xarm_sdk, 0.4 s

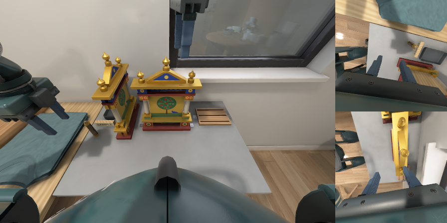R 435 -36 400, 1 1 -100, 99 14 1, 64. L 317 328 231, 0 0 -100, 100 1 0, 48. Base. Head 0 46. Camera 110 0 493, 70 0 -72, 0 -100 0
right.set_servo_cartesian([434.7, -36.2, 400.0, 179.4, -0.7, 98.3])
right.set_gripper_position(491)
left.set_servo_cartesian([317.2, 327.5, 230.9, -179.8, 0.2, 90.8])
left.set_gripper_position(374)
base.move(0.0, 0.0, 0.0)
head.move(0.0, 45.7)

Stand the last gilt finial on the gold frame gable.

right.set_servo_cartesian([379.0, -82.1, 405.2, 179.7, -0.7, 98.3])
right.set_gripper_position(615)
left.set_servo_cartesian([317.5, 327.8, 230.6, -179.8, 0.1, 90.8])
